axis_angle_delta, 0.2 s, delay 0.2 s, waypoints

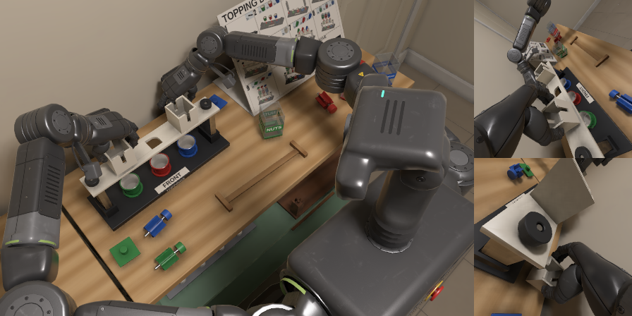R 670 -29 62, 25 -1 -97, 8 100 1, 48, tips 15 15 124, 25 77 125, 7 77 125, -9 40 59, -21 40 53. L 551 206 186, 23 2 -97, -4 100 1, 48, tips 14 -15 124, 24 -77 125, 6 -78 126, -10 -43 56, -22 -42 51. Base. Camera -15 331 905, 43 -36 -83, -65 -76 -1

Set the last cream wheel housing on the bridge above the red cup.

right position: 0.0 0.0 0.0; rotation: -0.72 0.42 -0.55 0.9; gripper: 3.3; thumb: 0.3 3.8 -1.1; index: -0.2 -2.0 -0.4; middle: -0.1 -2.0 -0.6; ring: 0.0 0.1 -0.1; little: 0.0 0.0 -0.1
left position: 0.1 0.0 -0.8; gripper: 4.4; thumb: 0.0 0.1 0.0; index: 0.0 -0.1 0.0; middle: 0.0 0.0 0.0; ring: 0.0 0.0 0.0; little: 0.1 0.1 0.1
base: 0.0 0.0 0.0
